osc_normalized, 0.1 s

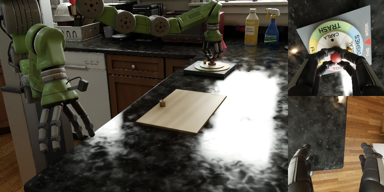R 432 -443 117, 30 -22 -93, 5 -97 24, 126, tips 18 -74 147, 18 74 147, -18 74 147, -18 -74 147. L 527 626 71, 0 0 -100, -92 40 0, 0, tips 20 5 143, 18 -9 145, -18 -8 144, -18 10 145. Base. Camera 918 -981 483, -42 84 -35, 90 43 -5

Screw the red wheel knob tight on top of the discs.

[0.000, 0.000, 0.000, 0.000, 0.000, 0.000, -1.00, 0.000, 0.000, 0.000, 0.000, 0.000, 0.000, 0.000, 0.000, 0.000, 0.000, 0.000, 0.000, 0.001, 0.002, 0.000, 0.001, 0.001, -0.331, 1.00, 0.000, 0.007, 0.007, 0.000, -0.010, 0.009, 0.000, -0.010, 0.010, 0.000, 0.012, 0.009, 0.000, 0.000, 0.000]
